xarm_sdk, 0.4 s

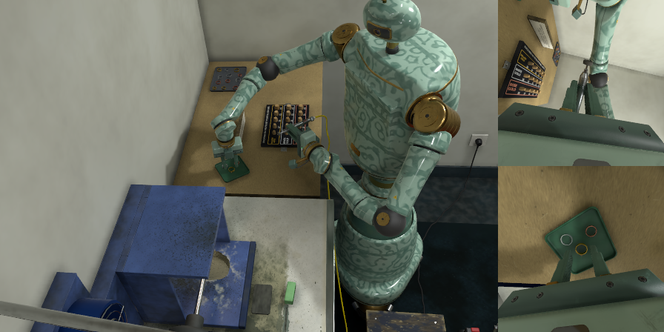R 551 -244 35, 0 -1 -100, -98 22 0, 34. L 338 -132 217, 15 -99 -1, 0 -1 100, 15. Base. Camera 851 1018 1358, -20 -67 -72, -92 38 -10
right.set_servo_cartesian([550.7, -244.2, 35.3, 180.0, -0.6, -102.8])
right.set_gripper_position(261)
left.set_servo_cartesian([338.3, -132.3, 217.3, 90.4, 0.0, 8.5])
left.set_gripper_position(116)
base.move(0.0, 0.0, 0.0)

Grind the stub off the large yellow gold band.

right.set_servo_cartesian([550.0, -243.8, 16.3, 180.3, -0.5, -102.8])
left.set_servo_cartesian([338.1, -132.3, 217.7, 90.3, 0.1, 8.5])
left.set_gripper_position(0)
base.move(0.0, 0.3, 0.0)
